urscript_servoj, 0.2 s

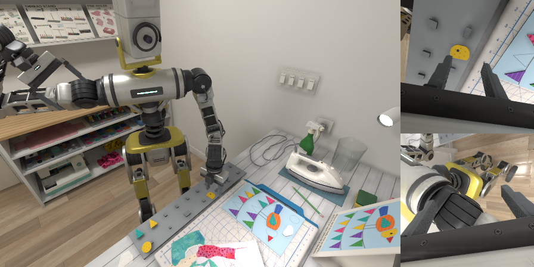R joints 137 96 -72 134 -16 105 -139, 127 -242 1264, -8 55 -83, 48 -71 -52, 110. L joints -6 17 -14 122 16 -110 149, 297 206 820, 1 0 -100, 80 60 1, 50. Torso joints 476. Base. Camera 832 -7 1489, -81 24 -54, 29 96 -2
servoj([2.3902, 1.6712, -1.2628, 2.3438, -0.2791, 1.8398, -2.4233]) # right
rq_move(0) # right
servoj([-0.1120, 0.2966, -0.2398, 2.1359, 0.2768, -1.9283, 2.5928]) # left
rq_move(138) # left
set_torso([0.476])
set_base([0.000, 0.000, 0.0000])

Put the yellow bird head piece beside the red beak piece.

servoj([2.3900, 1.6723, -1.2630, 2.3448, -0.2797, 1.8394, -2.4239]) # right
servoj([-0.1471, 0.2863, -0.2706, 2.1295, 0.2472, -1.8928, 2.6091]) # left
set_base([0.000, 0.000, 0.0001])
